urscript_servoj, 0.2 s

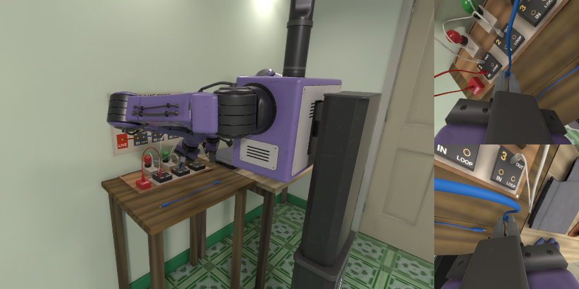R joints 107 26 50 109 -81 -83 79, 485 -159 100, 25 -31 -92, 44 -81 39, 10. L joints 87 25 69 107 -114 -74 52, 520 12 106, 54 -12 -84, -79 -42 -45, 10. Torso joints 807. Base. Camera -231 648 498, 62 -73 -29, -75 -66 3
servoj([1.8665, 0.4531, 0.8654, 1.8968, -1.4066, -1.4492, 1.3796]) # right
rq_move(229) # right
servoj([1.5240, 0.4389, 1.2111, 1.8599, -1.9870, -1.2950, 0.9051]) # left
rq_move(229) # left
set_torso([0.807])
set_base([0.000, 0.000, 0.0000])

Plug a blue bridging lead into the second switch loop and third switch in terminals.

servoj([1.8888, 0.4642, 0.8715, 1.9332, -1.5093, -1.4088, 1.5971]) # right
rq_move(255) # right
servoj([1.5089, 0.4788, 1.2603, 1.8403, -1.9842, -1.1457, 0.8310]) # left
rq_move(255) # left
set_base([0.000, 0.000, -0.0003])
